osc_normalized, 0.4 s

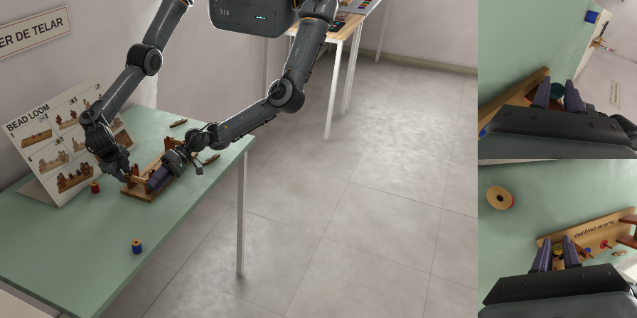R 518 -239 60, -38 0 -92, -92 0 38, 24. L 515 -122 58, 83 -31 -47, 49 0 87, 29. Base. Camera 1431 608 952, -75 -34 -57, -43 90 1

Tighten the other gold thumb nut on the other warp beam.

[-0.001, -0.002, 0.000, 0.000, 0.000, 0.000, 0.24, -0.001, -0.004, 0.000, 0.000, 0.000, 0.000, 0.59, 0.000, 0.000, 0.000]
